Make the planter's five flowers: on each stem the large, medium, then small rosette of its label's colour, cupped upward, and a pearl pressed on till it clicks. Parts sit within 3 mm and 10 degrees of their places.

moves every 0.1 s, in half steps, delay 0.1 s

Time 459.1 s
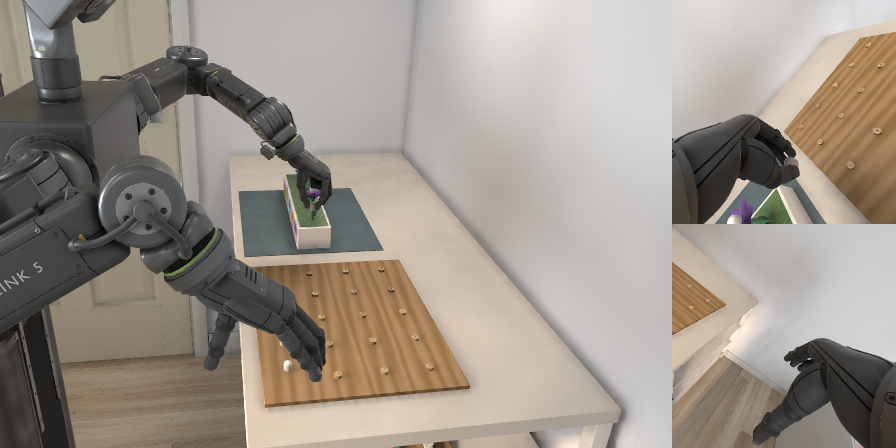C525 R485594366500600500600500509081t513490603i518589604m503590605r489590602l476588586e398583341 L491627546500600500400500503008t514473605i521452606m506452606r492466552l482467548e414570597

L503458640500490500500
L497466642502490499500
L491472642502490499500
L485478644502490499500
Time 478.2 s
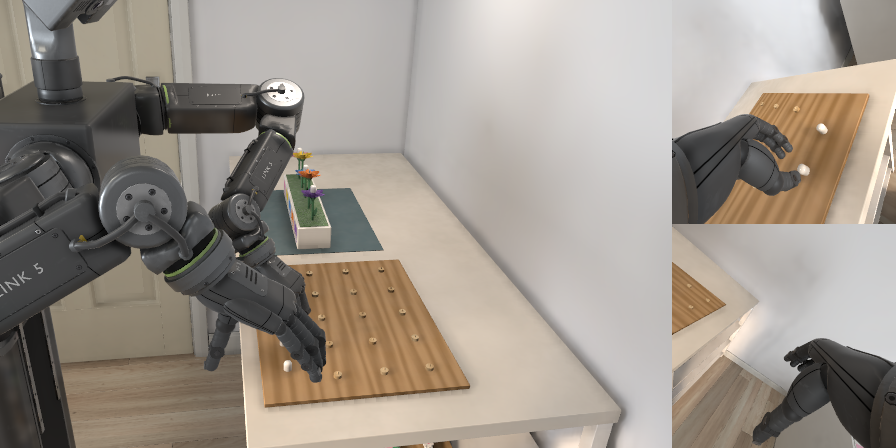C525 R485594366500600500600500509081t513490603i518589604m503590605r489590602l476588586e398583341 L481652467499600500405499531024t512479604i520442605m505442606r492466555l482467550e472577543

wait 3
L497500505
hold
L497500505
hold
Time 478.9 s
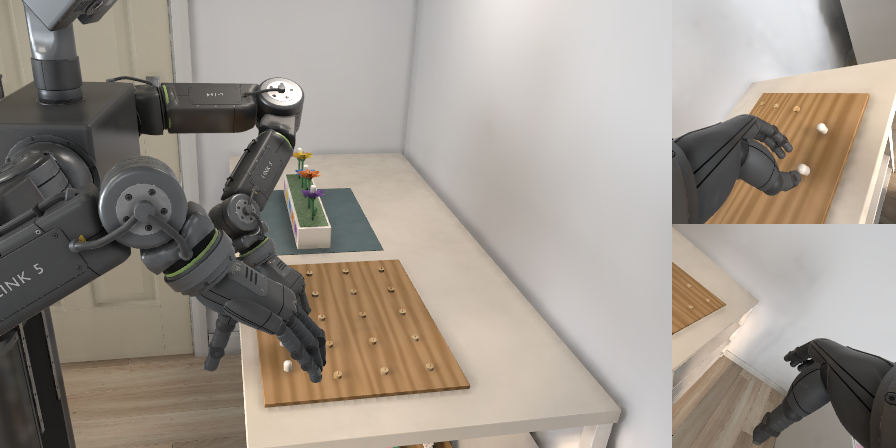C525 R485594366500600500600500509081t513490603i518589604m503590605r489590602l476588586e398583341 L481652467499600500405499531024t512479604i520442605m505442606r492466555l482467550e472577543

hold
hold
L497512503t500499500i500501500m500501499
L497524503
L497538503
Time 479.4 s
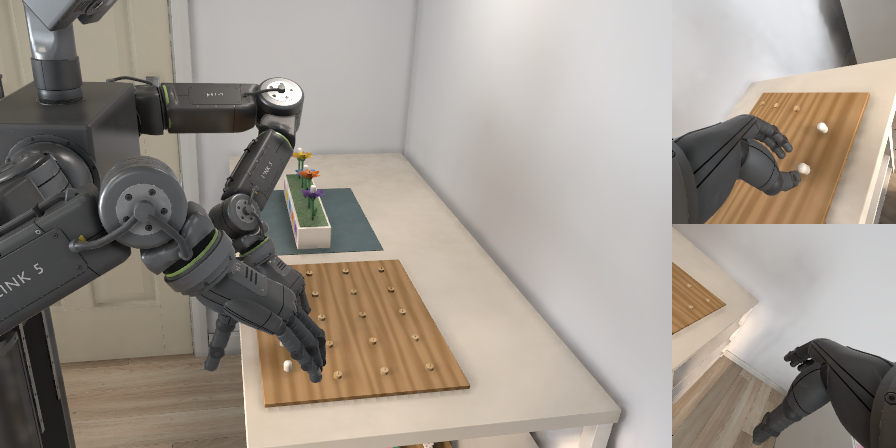C525 R485594366500600500600500509081t513490603i518589604m503590605r489590602l476588586e398583341 L481652467499600500405499531024t512479604i520442605m505442605r492466555l482467550e472577543

L496544501
L498538501
L498530501
hold
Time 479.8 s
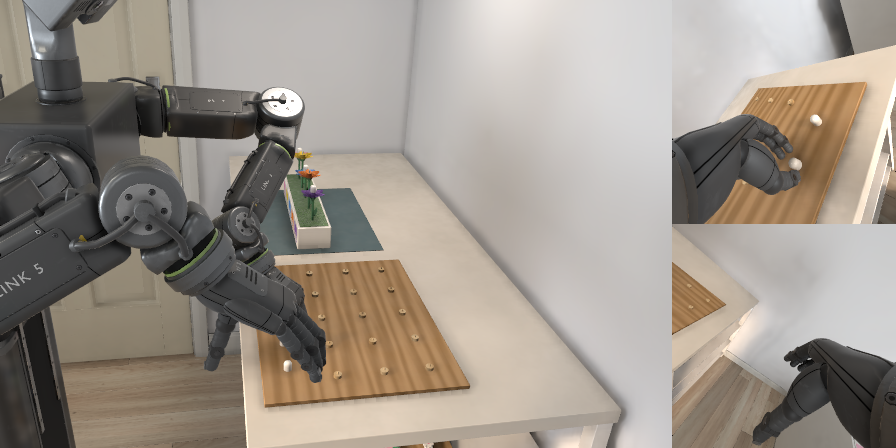C525 R485594366500600500600500509081t513490603i518589604m503590605r489590602l476588586e398583341 L481658468499600500405499531022t513478604i520443605m505443605r492466555l482467550e472582543

hold
hold
hold
Lt500498500i500503500m500502500
Lt500496500i500505500m500504500
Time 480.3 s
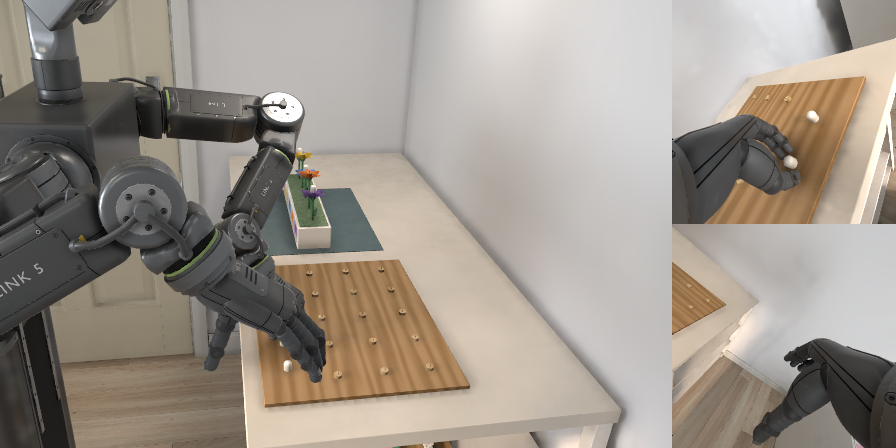C525 R485594366500600500600500509081t513490603i518589604m503590605r489590602l476588586e398583341 L481661468499600500405499531022t513478604i520443605m505443605r492466555l482467550e472584542

Li500505500
L499500503t500496500i500505500m500504500
Lt500497500i500505500m500504500
Lt500497500i500504500m500504500
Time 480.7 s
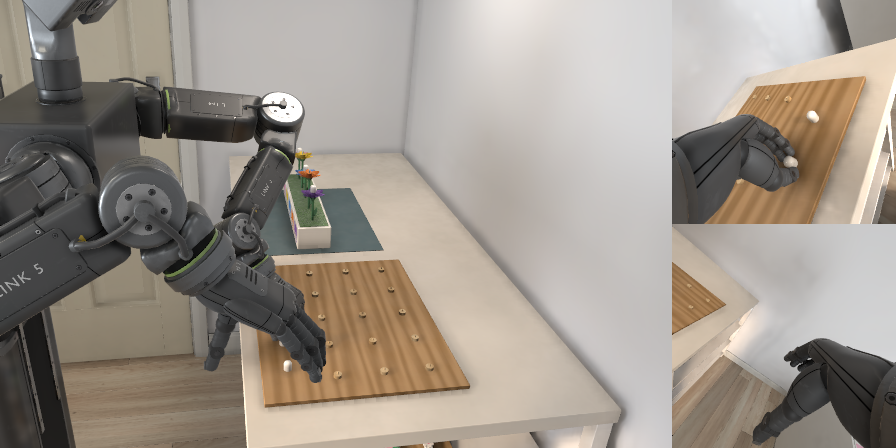C525 R485594366500600500600500509081t513490603i518589604m503590605r489590602l476588586e398583341 L481661468499600500405499531012t513474604i520450605m505448605r492466555l482467550e472584543

Lt500496500m500504500
Lt500498499m500499500
Lm500499500r500500499l500500499
Lr500500498l500500498
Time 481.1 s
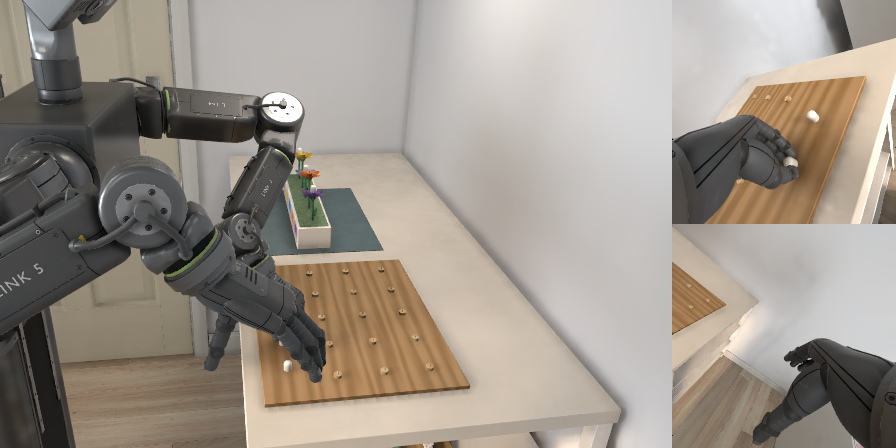C525 R485594366500600500600500509081t513490603i518589604m503590605r489590602l476588586e398583341 L481661468499600500405499531009t513473604i520451606m505450605r492466555l482467550e472584543

L498498501t501497500i499503499m500502500
L498494501l500499499
L497488503r500500499
L498474513e499474509
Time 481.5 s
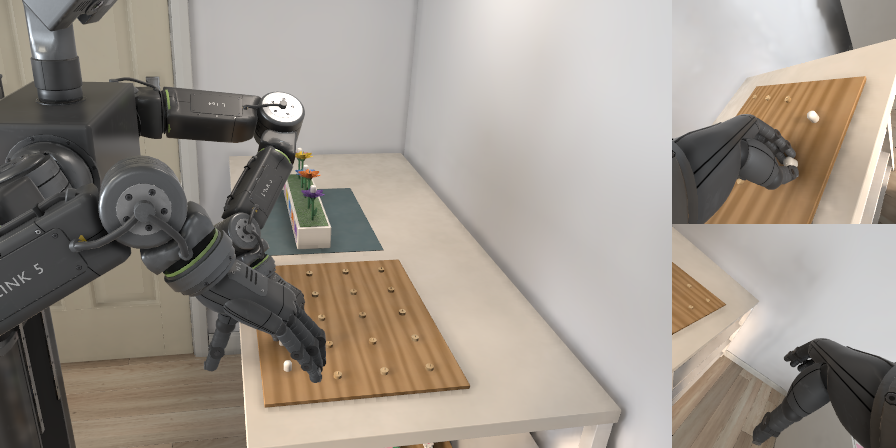C525 R485594366500600500600500509081t513490603i518589604m503590605r489590602l476588586e398583341 L481660468499600500405499531009t513473605i520452606m505451605r492466553l482467548e472584543

L498460526l501500499
L500448549500498500500
L500440570500496500500
L503440596500492500500
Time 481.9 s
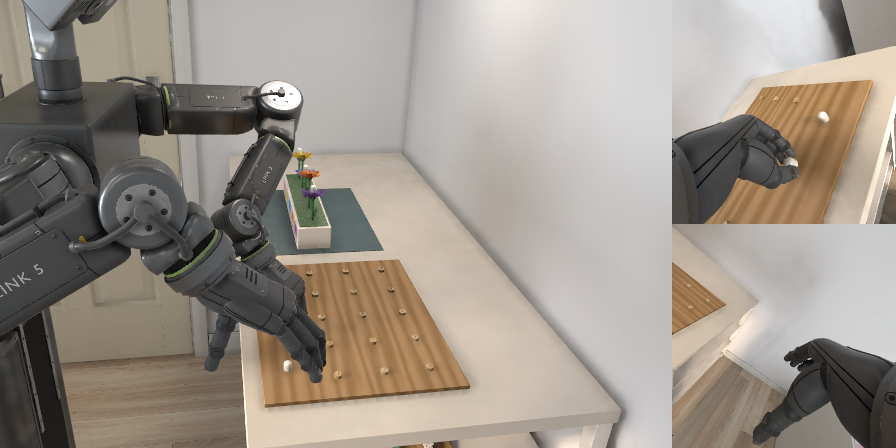C525 R485594366500600500600500509081t513490603i518589604m503590605r489590602l476588586e398583341 L481654472499600500405500531009t513473605i520452606m505451605r492466553l482467547e471579546

L502442613500490500500e442444608
L501446628502486499500e426446618
L501450633502484499500e413450616
L502452637502482499500e397458615
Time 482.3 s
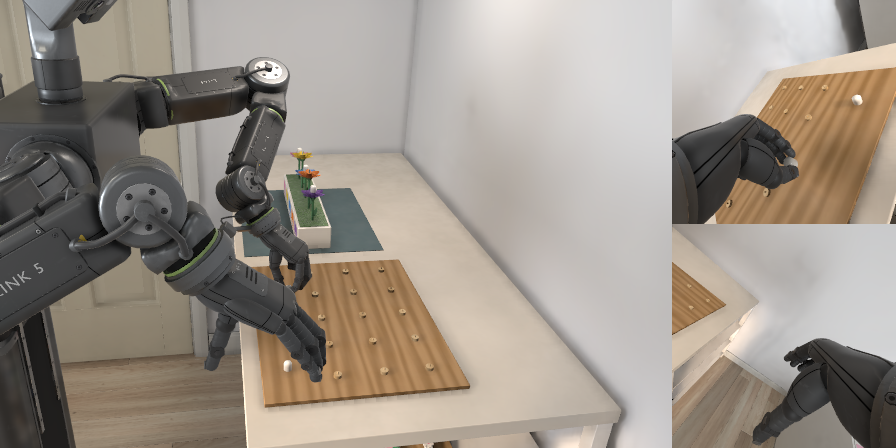C525 R485594366500600500600500509081t513490603i518589604m503590605r489590602l476588586e398583341 L482645490500600500403500525009t513473605i520452606m505451605r492466553l482467547e463570563

L502454637500482500500e379478617
L502454638500480500500e364498611
L502454637500480500500e354516604
L502454638500480500500e350522587
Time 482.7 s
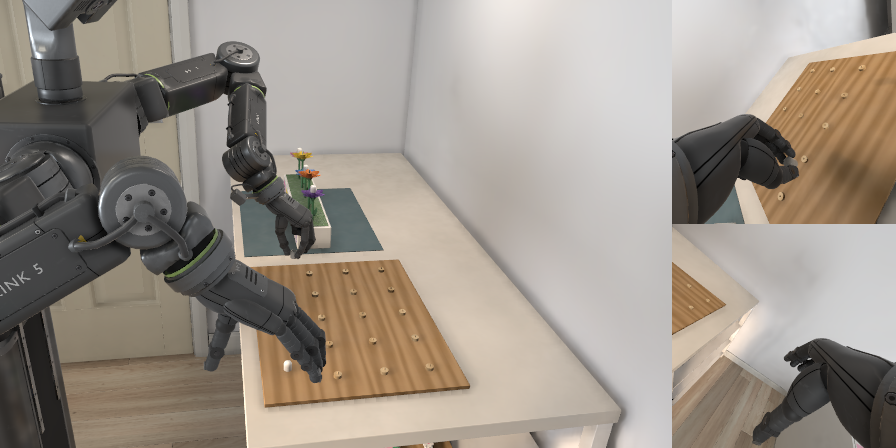C525 R485594366500600500600500509081t513490603i518589604m503590605r489590602l476588586e398583341 L483638511500600500401500515009t513473605i520452606m505451605r492466553l482467547e445566582

L502452638500480500500e352524567
L502452638503480501500
L502454637502480499500
L502454637502480499500
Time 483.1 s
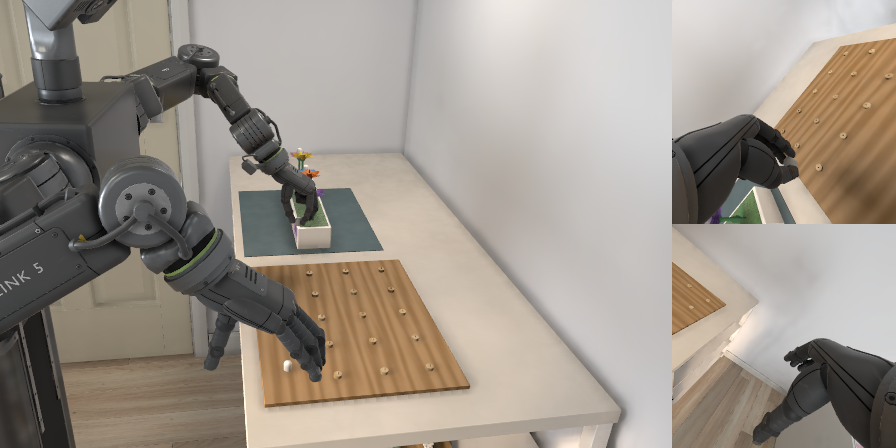C525 R485594366500600500600500509081t513490603i518589604m503590605r489590602l476588586e398583341 L484630533500600500400500504009t513473605i520452606m505451605r492466553l482467547e421569595

L502454637500480500500
L502454637500482500500
L502452637500482500500
L502454637502482499500
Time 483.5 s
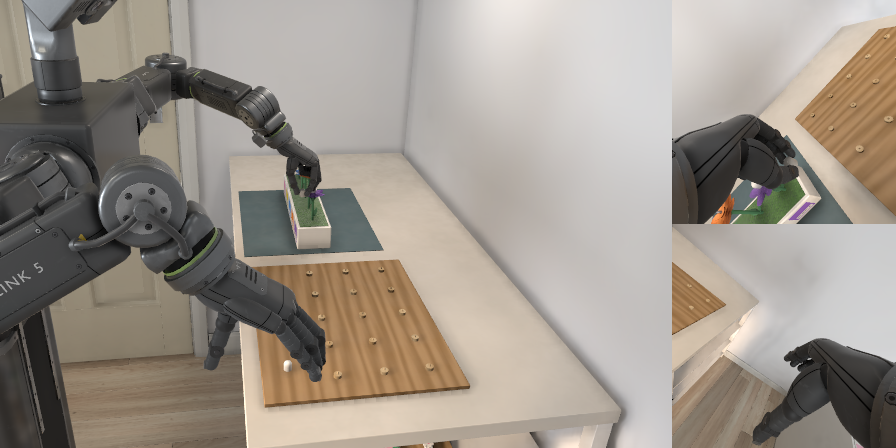C525 R485594366500600500600500509081t513490603i518589604m503590605r489590602l476588586e399583341 L485623555500600499400500494009t513473605i520452606m505451605r492466553l482467547e402575598

L501454635503484501500
L501460628503486501500t500496499
L502466618
L500476601500494500500
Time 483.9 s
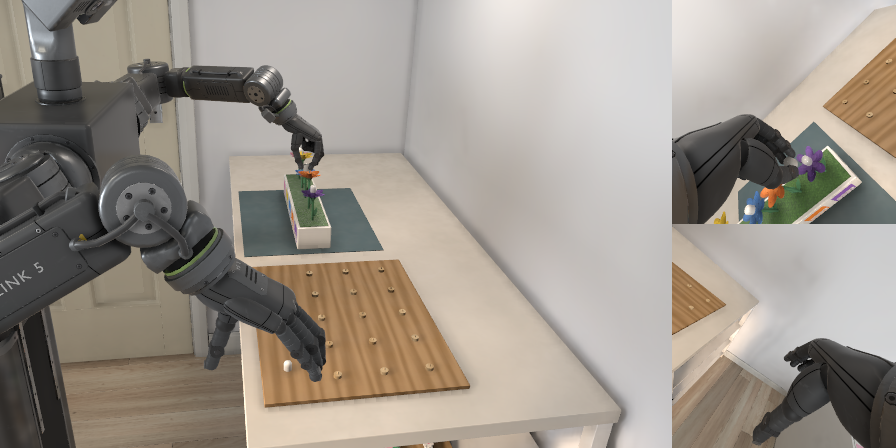C525 R485594366500600500600500509081t513490603i518589604m503590605r489590602l476588586e399583341 L486616576500600500401499485009t513472605i520452606m505451605r492466553l482467547e392579598

L502484580502496499500
L500494555
L499498534
hold
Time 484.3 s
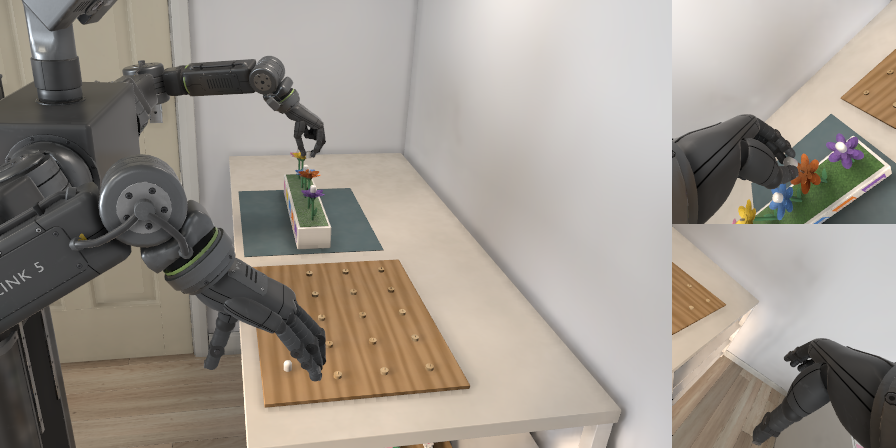C525 R485594366500600500600500509081t513490603i518589604m503590605r489590602l476588586e399583341 L486614589500600500401500483009t512472605i520452606m505451605r492466553l482467547e390580598

L498500507
hold
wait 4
L497500497
hold
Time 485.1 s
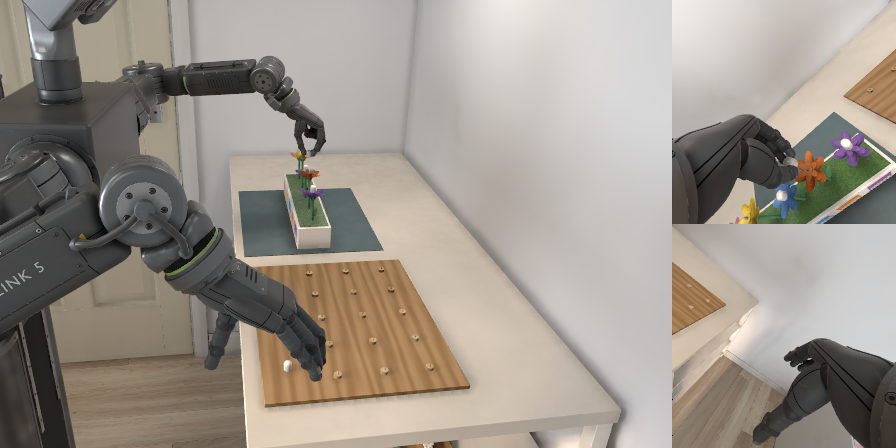C525 R485594366500600500600500509081t513490603i518589604m503590605r489590602l476588586e399583341 L486614591500600501401500483009t512472605i520452606m505451605r492466553l482467547e390580598

hold
hold
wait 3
L500508500
L500520500
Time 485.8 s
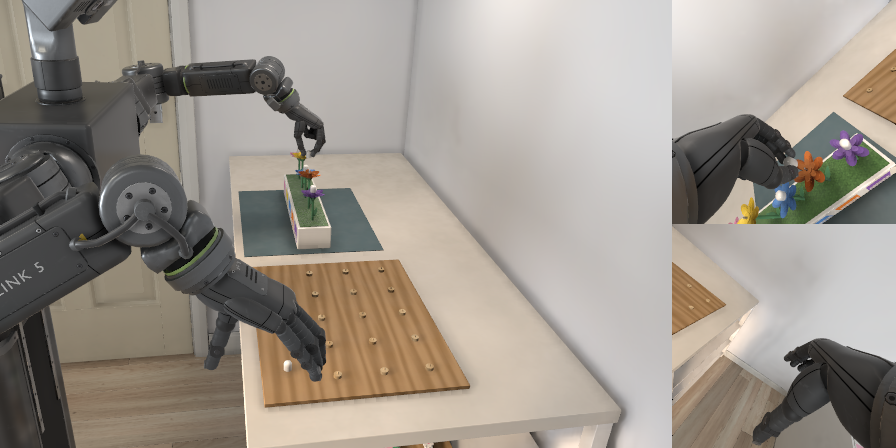C525 R485594366500600500600500509081t513490603i518589604m503590605r489590602l476588586e399583341 L486614590500600501401500483009t512472605i520452606m505451605r492466553l482467547e390580598

L502530499
L500534500
L500530500
L498526501
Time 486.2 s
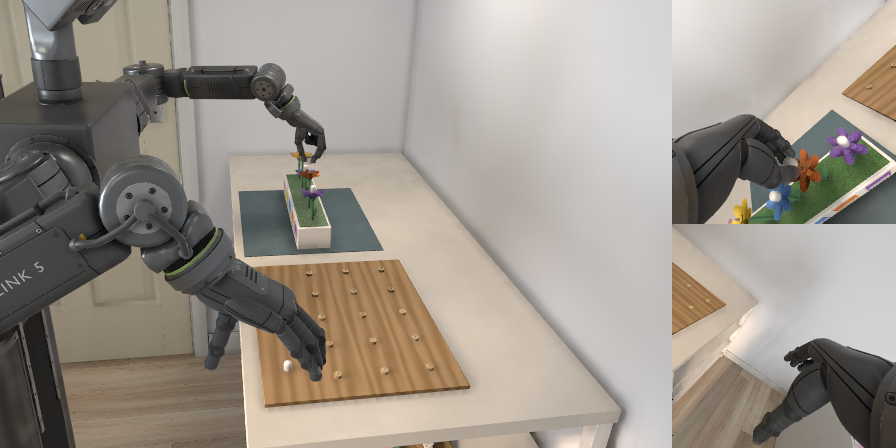C525 R485594366500600500600500509081t513490603i518589604m503590605r489590602l476588586e399583341 L487619590499600501401500483009t512472605i520452606m505451605r492466553l482467547e390580598

L498518501
L497512499
L497506499
L497506499
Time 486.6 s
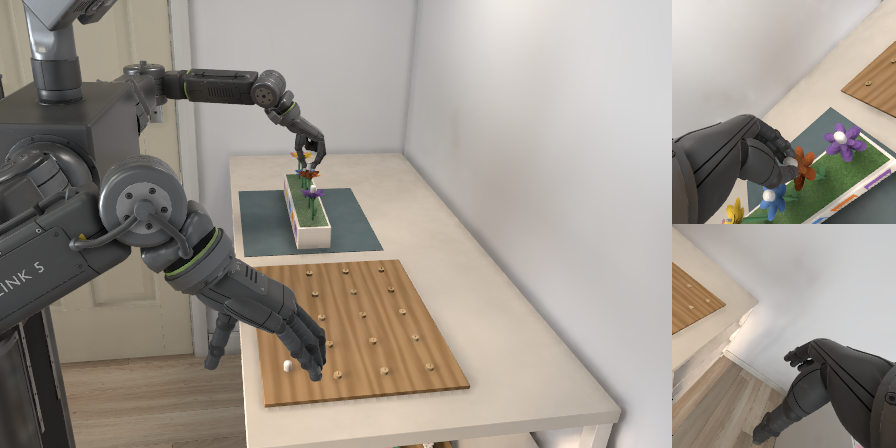C525 R485594366500600500600500509081t513490603i518589604m503590605r489590602l476588586e399583341 L487622590500600500401500483009t512472605i520452606m505451605r492466553l482467547e390580598

L498506501
L498506501
hold
hold
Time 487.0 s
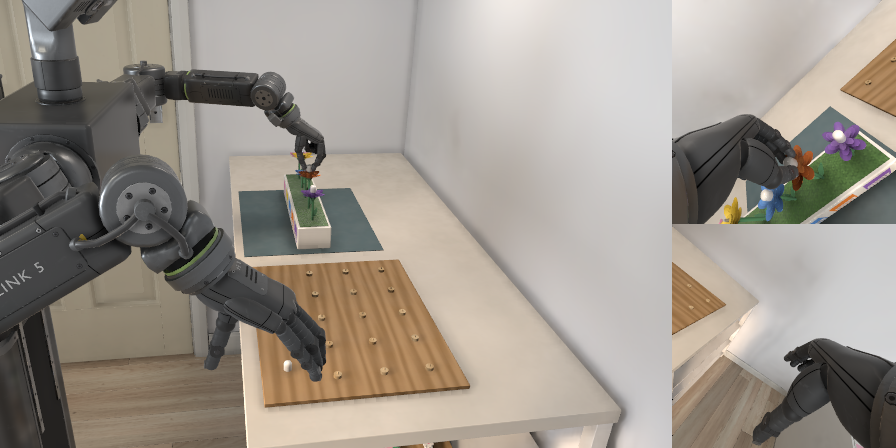C525 R485594366500600500600500509081t513490603i518589604m503590605r489590602l476588586e399583341 L487623590500600500401500483009t512472605i520452606m505451605r492466553l482467547e390580598

hold
hold
Lt500498500i500501500
Lt500501500i500501500m500501500
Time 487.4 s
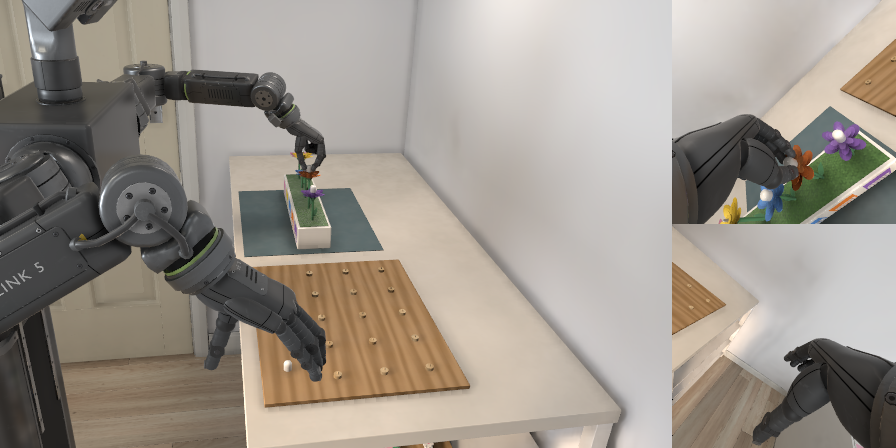C525 R485594366500600500600500509081t513490603i518589604m503590605r489590602l476588586e399583341 L487623590500600501401500483009t512472605i520452606m505451605r492466553l482467547e390580598

Li500499500m500499500
Lt500502500i500498500m500498500
Lt500502500i500497500m500497500
Lt500503500i500497500m500497500
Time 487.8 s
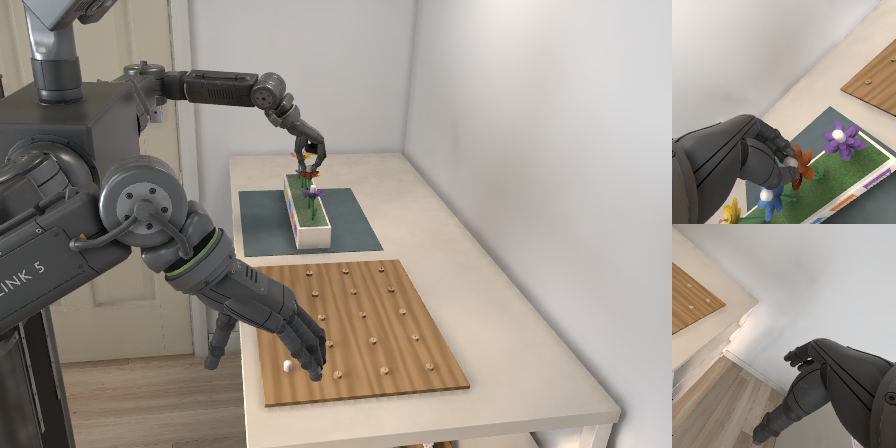C525 R485594366500600500600500509081t513490603i518589604m503590605r489590602l476588586e399583341 L487623590500600501401500483012t512474605i520450606m505449605r492466553l482467547e390580598

Lt500503500i500494500m500496500r500500501l500500501
Li500496500r500500502
Ll500500501
Lr500500502l500500501
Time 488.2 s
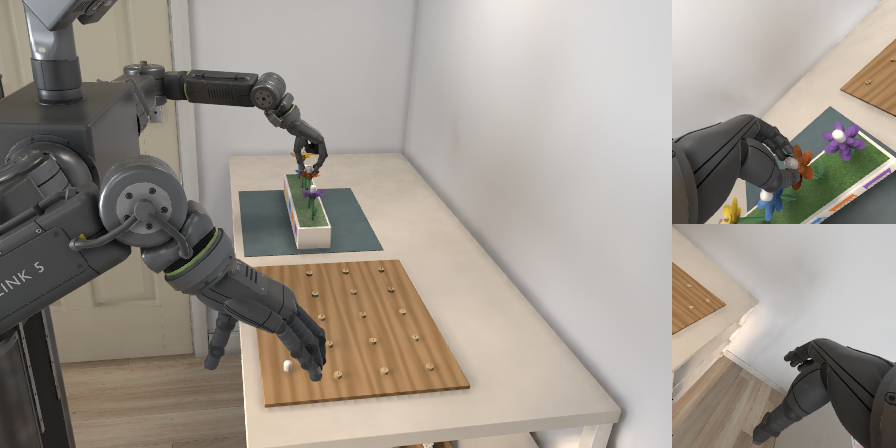C525 R485594366500600500600500509081t513490603i518589604m503590605r489590602l476588586e399583341 L487623590500600501401500483020t512477605i520445606m505445605r492466554l482467548e390580598

Ll500500501
Ll500500501
hold
L497496499
L497492499
L497488499
L496484499
L496484499
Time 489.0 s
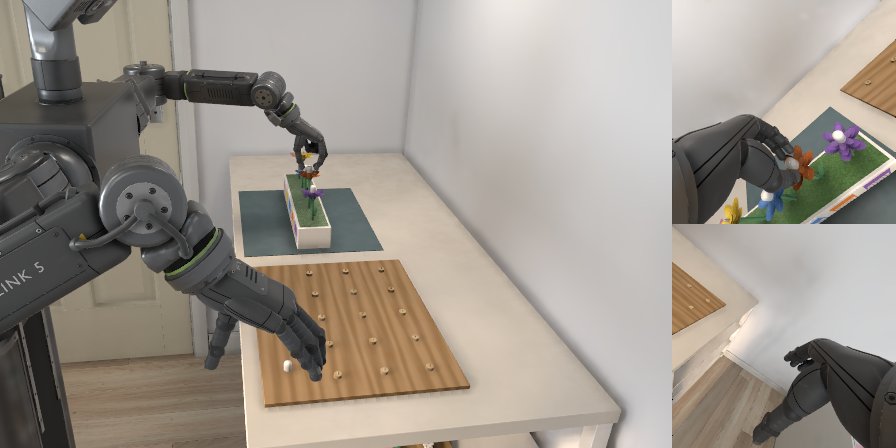C525 R485594366500600500600500509081t513490603i518589604m503590605r489590602l476588586e399583341 L487622590500600501401500483020t512477605i520445606m505445606r492466555l482467549e390580598

L496486499
hold
hold
hold
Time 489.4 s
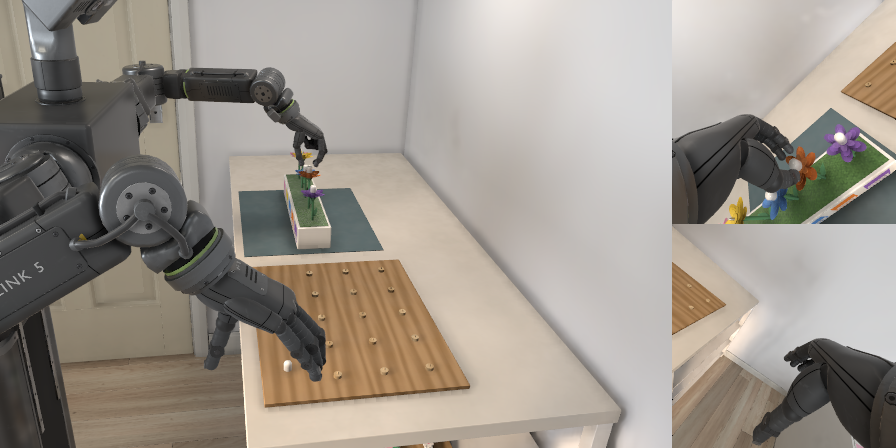C525 R485594366500600500600500509081t513490603i518589604m503590605r489590602l476588586e399583341 L486620590500600501401500483020t512477605i520445606m505445606r492466555l482467549e389580598

hold
Lt501494500i500507500m500506500
hold
Lt500494499i500508499m500506499
Lt500494499i500508499m500506499
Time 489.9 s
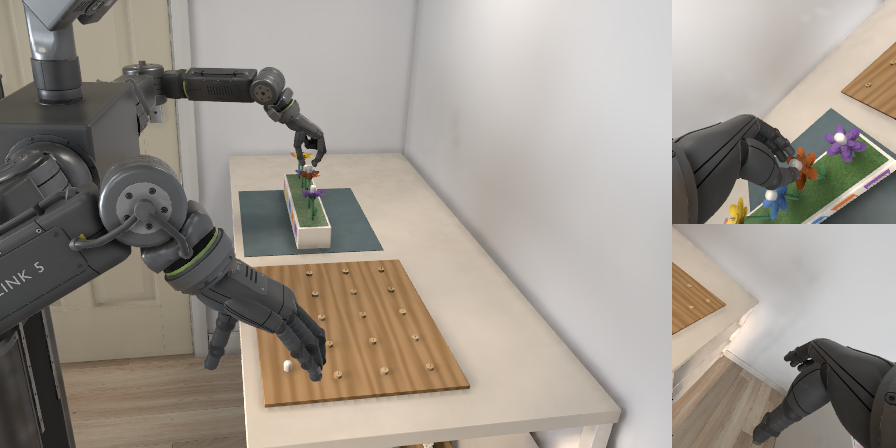C525 R485594366500600500600500509081t513490603i518589604m503590605r489590602l476588586e399583341 L486620590500600501401500483011t513473605i520449606m505449606r492466555l482467549e389580598

Lt500495500i500507500m500505500
Lm500504500
Lt500497500m500504500
Lt500496500m500502500
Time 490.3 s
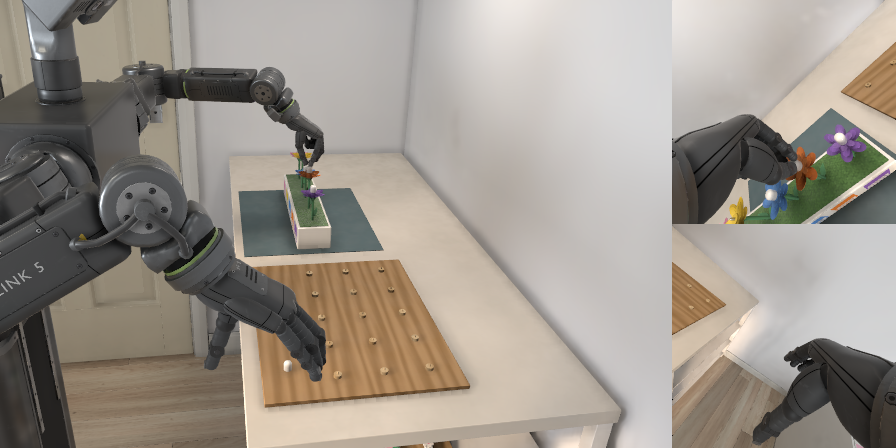C525 R485594366500600500600500509081t513490603i518589604m503590605r489590602l476588586e399583341 L486620590500600501401500483000t513468605i520457606m505455605r492466555l482467549e389580598

Lt500495498i499503499m500502499r500500499
Lt501491497i498505498m500504498r500500498l500500498
L498500501t501488495i498506497m500506497r500500497
Lt500497499i499502499m500502499l501500498
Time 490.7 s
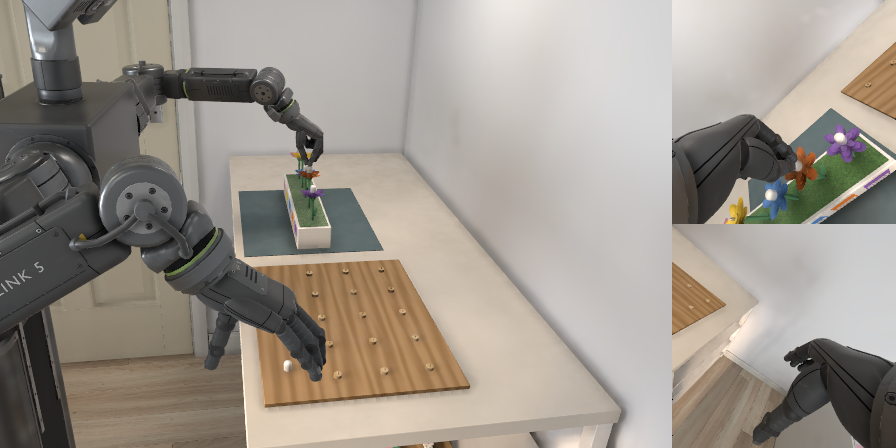C525 R485594366500600500600500509081t513490603i518589604m503590605r489590602l476588586e399583341 L486620590500600501401500483000t513464604i520459605m505458605r492466554l482467548e389580598

L498502501r500500498l501500498
Lr500500498e499508498
L497502499r500499498
L497504499
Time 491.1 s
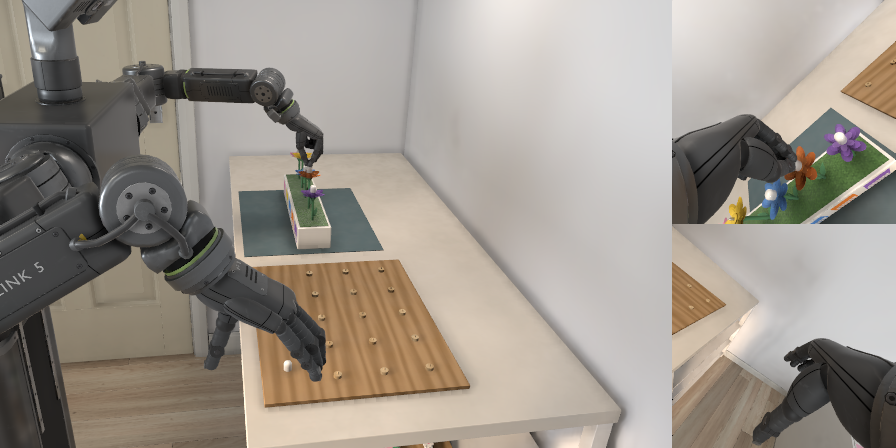C525 R485594366500600500600500509081t513490603i518589604m503590605r489590602l476588586e399583341 L486621590500600501401500483000t512465604i520458605m505458605r492466551l483467546e389581598

L497506499
L498510501
L498514501m500501500
L498518501t501495498i499504499r499500500
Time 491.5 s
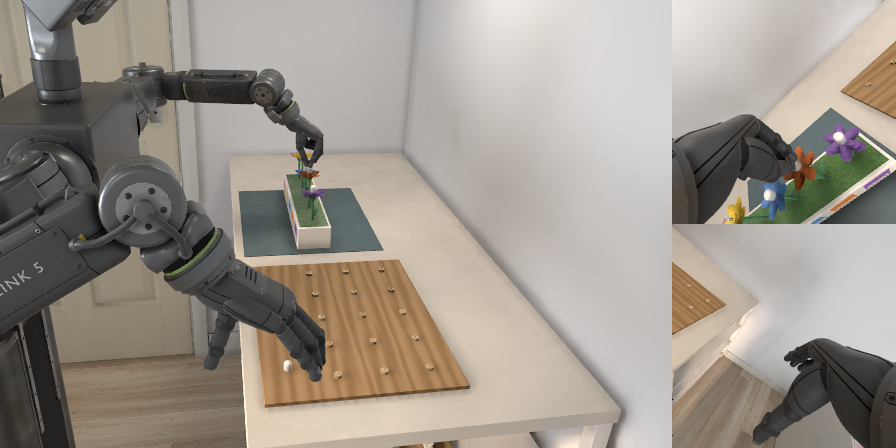C525 R485594366500600500600500509081t513490603i518589604m503590605r489590602l476588586e399583341 L486621590500600501401500483000t512465604i520458605m505459604r492465551l483467546e389581598

L496522501t501490496i499506498m500503499
L496526501498500501500t501488496r500499498l500499499
L498526501t501491497i498506498m500500501
L499528503t501490497i498505498m500501501l500499498
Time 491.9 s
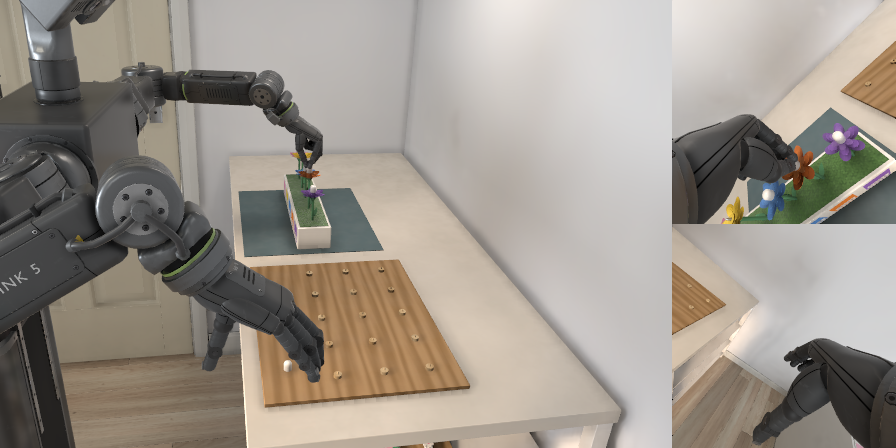C525 R484594366500600500600500509081t513490603i518589604m503590605r489590602l476588586e399583341 L486622590501600501401501483000t513464604i520459605m505461602r492465550l482466545e389581598

L499528503t501489496r500499498
Lt500491497i499505498m500498502
L501516504t500492497m500496503r499500500
L502508506i499503499r500501501l500500501
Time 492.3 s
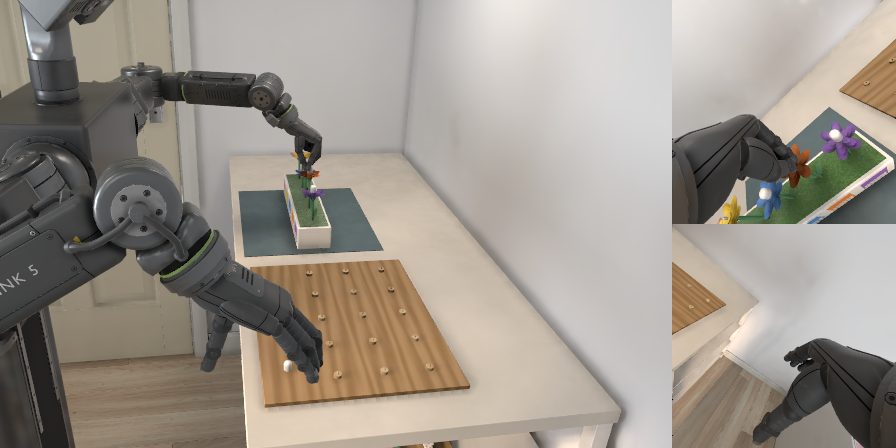C525 R484594365500600500600500509081t513490603i518589604m503590605r489590602l476588586e399583341 L486623589500600500401501483000t513466604i520461605m504465600r492464548l482465544e389581598

L502500506r500501502
L502490506
L501486504
L501484504
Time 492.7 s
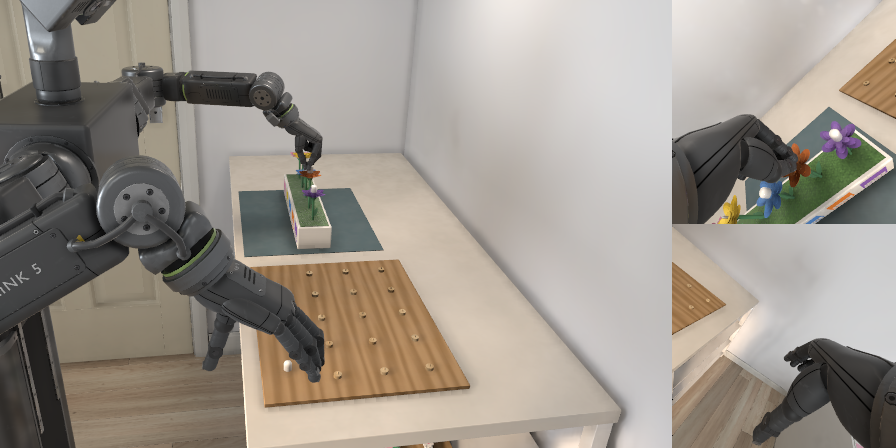C525 R485594366500600500600500509081t513490603i518589604m503590605r489590602l476588586e399583341 L486622590500600500401500483000t513465604i520460605m504463602r492465550l482465545e389582598

L501486502t500493498
Li499503499
Lt500492497
L497498499t501491497i498504498m500501500r500500499
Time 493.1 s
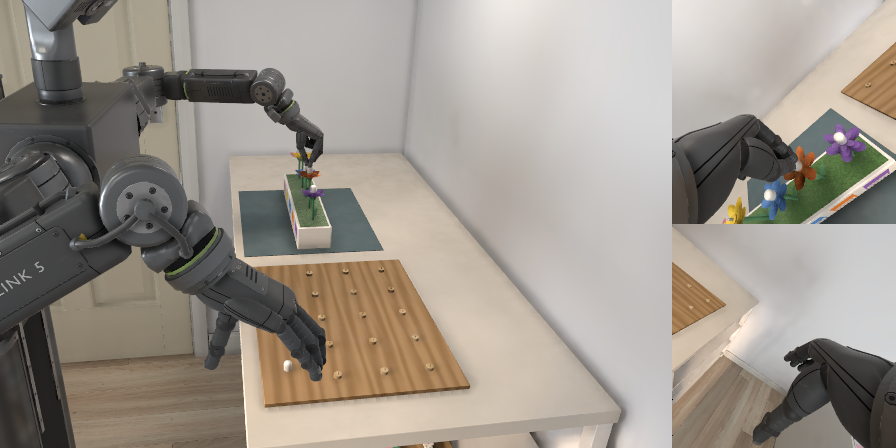C525 R485594366500600500600500509081t513490603i518589604m503590605r489590602l476588586e399583341 L486621590500600500401500483000t513464604i520459605m505461603r492465550l482465545e389581598

Lt501490496i498505498r500499498l500500499
Lt501490496
Ll500500499
Lt500496498i499502499m500497500r500501501l500500501
Lt500507500i501493500m501489502r500502503l500500502
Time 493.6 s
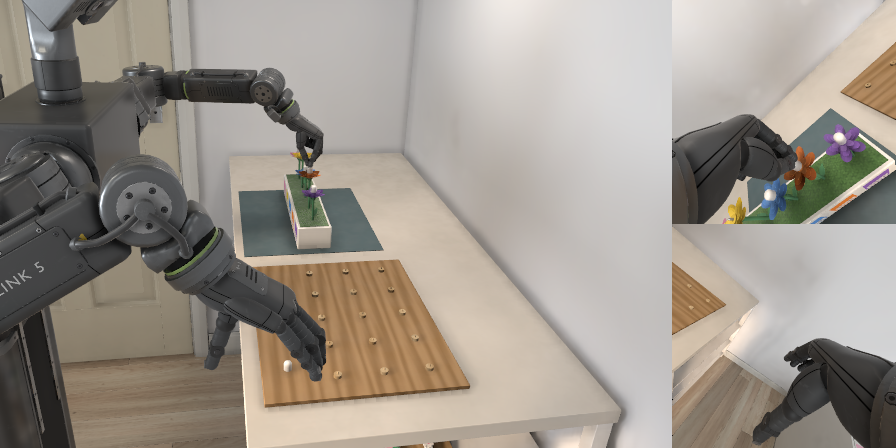C525 R485594366500600500600500509081t513490603i518589604m503590605r489590602l476588586e399583341 L486621590500600500401500483000t513463604i520458606m505461603r492464548l482465544e389581598

Lt499513501i501489500m501484502r500502506l500501503
Lt499513501i500488500l501502505
hold
Lr500500502l500500501
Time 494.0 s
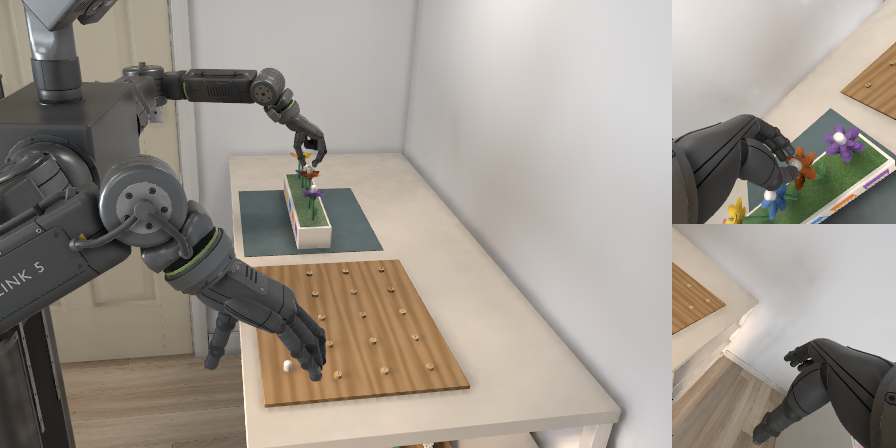C525 R485594366500600500600500509081t513490603i518589604m503590605r489590602l476588586e399583341 L486621590500600500401500483016t512475604i521447606m506446605r492466554l482467548e389581598

Ll500500501
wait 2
L498502501
L498504501
L498508501
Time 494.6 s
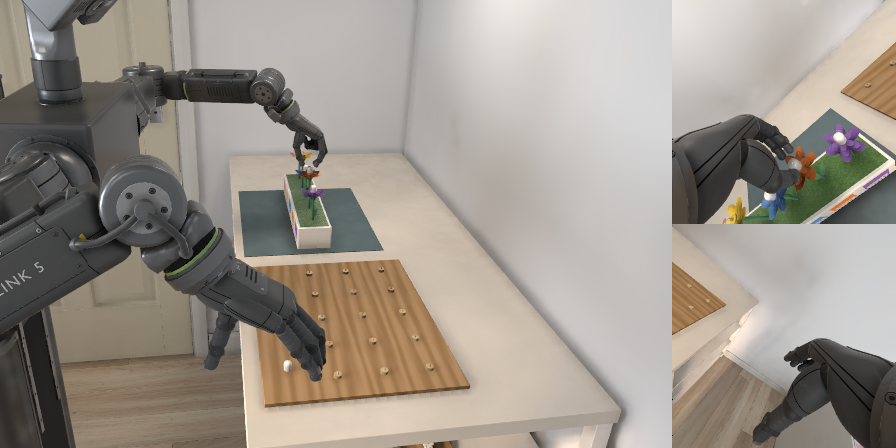C525 R485594366500600500600500509081t513490603i518589604m503590605r489590602l476588586e399583341 L486621590500600500401500483020t513477604i520444606m506445605r492467555l482467550e389581598

L498510501
L498514501
L498512501
L498512501
